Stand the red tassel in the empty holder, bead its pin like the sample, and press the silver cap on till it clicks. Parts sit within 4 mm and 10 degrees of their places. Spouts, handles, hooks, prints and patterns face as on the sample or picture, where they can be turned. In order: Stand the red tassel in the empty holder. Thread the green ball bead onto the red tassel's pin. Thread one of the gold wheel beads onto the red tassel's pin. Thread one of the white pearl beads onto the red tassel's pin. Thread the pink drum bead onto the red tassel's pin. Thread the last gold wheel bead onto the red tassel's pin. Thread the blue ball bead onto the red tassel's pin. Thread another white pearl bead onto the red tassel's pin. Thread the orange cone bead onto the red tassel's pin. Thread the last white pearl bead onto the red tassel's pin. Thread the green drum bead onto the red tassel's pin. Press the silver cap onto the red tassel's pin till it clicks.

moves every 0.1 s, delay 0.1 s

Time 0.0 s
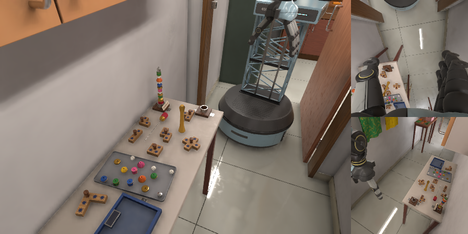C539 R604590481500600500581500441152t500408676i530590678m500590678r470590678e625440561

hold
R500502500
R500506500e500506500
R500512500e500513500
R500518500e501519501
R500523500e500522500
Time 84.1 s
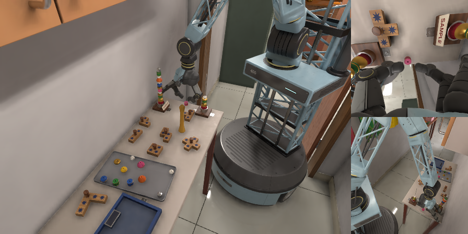C539 R510657477496600503415495553024t500475658i530624657m500523660r470625657e570490450

hold
hold
R501503500
R502508500
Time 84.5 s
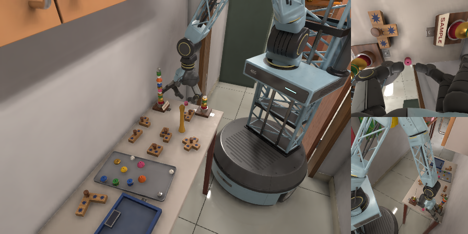C539 R510657477496600503416495553024t500475658i530624657m500523660r470625657e570490450

R502512500
R501512500
R500510500
R500508500
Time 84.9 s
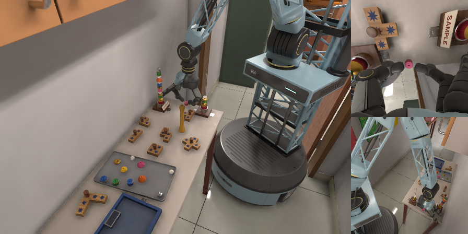C539 R511662477496600503415495553024t500475658i530624657m500523660r470625657e566493451

R500505500
hold
hold
Rt500501500m500498500
Rt500505500m500495500
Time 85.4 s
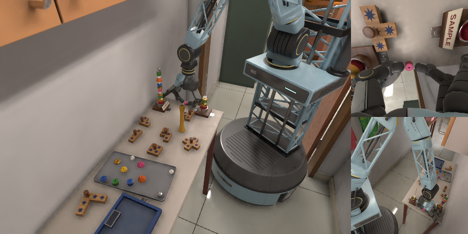C539 R511664476496600503415495553024t500475658i530624657m500522660r470625657e565493451

hold
Rm500495500
Rt500498500m500499500
Rt500500499i500499501m500497498r500498502
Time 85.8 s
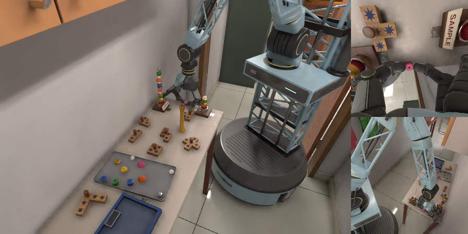C539 R511664476496600503415495553017t500479658i530624657m500518660r470625657e565493451

Rt500502498i500493506m500495497r500493506
Rr500493506
Rt500504499i500492506m500495499r500492506
Ri500492506r500492506
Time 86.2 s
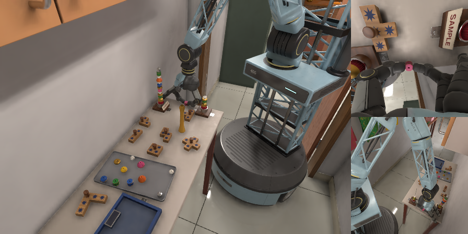C539 R511664476496600503415495553015t500479657i530617663m500517659r470618663e565493451

Ri500492506r500492506
Rt500504499i500492505m500494498r500492505
Ri500492505r500492505
Ri500492505r500492505
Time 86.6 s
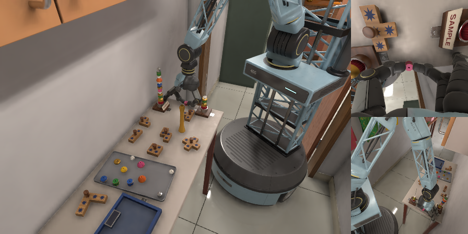C539 R511664476496600503415495553014t500479658i530608669m500517660r470609669e565493451

Ri500492505m500494497r500492505
Ri500492504r500492504e499497509
Re498495516
Re497494519
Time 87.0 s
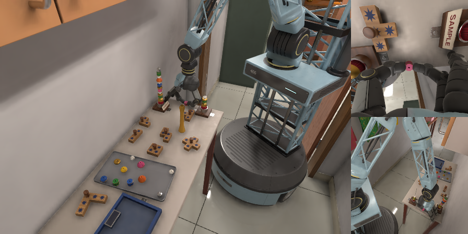C539 R511664477495600503415495553014t500479658i530600674m500517660r470598675e564492454

Ri500495502r500496501e496495517
R500500500500500500500e496496516
Re496497516
Re496497516
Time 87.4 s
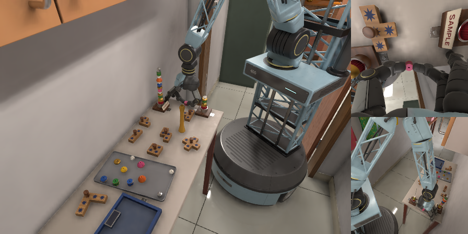C539 R511663477495600503416494553014t500479658i530598675m500517660r470594676e563490461

Re496498515
Re496498515
Re496498515
R500496500e501496513
